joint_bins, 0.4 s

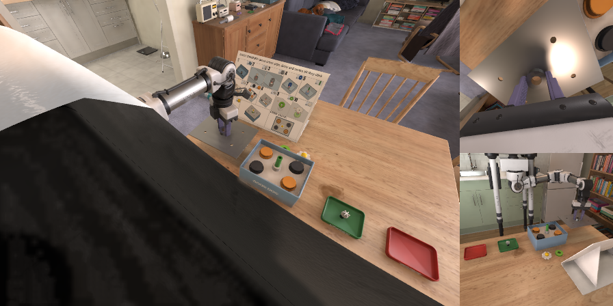R joints -96 99 87 100 -100 -92 14, 597 367 134, 0 0 -100, -30 -95 0, 37. Torso joints 553. Base. Camera 230 48 589, 49 39 -78, 62 -78 0

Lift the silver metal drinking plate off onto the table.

128 106 153 125 154 149 132 0 130 128 128 128
